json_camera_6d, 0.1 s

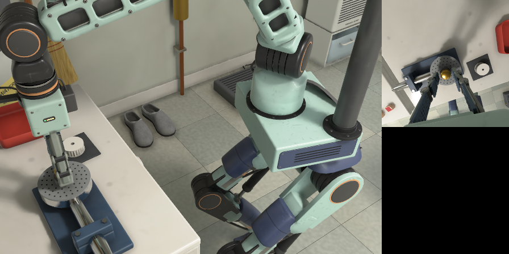R -242 74 795, -1 75 66, -44 -59 67, 40. Base. Camera 678, 0 -75 -66
{"arm": {"position": [-0.242, 0.074, 0.795], "rotation": [-0.896, 0.290, -0.338, -0.445, -0.594, 0.671], "gripper": 0.040}, "base": [0.000, 0.000, 0.000]}

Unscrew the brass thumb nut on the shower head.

{"arm": {"position": [-0.243, 0.074, 0.796], "rotation": [-0.900, 0.284, -0.330, -0.435, -0.596, 0.674], "gripper": 0.040}, "base": [0.000, 0.000, 0.000]}
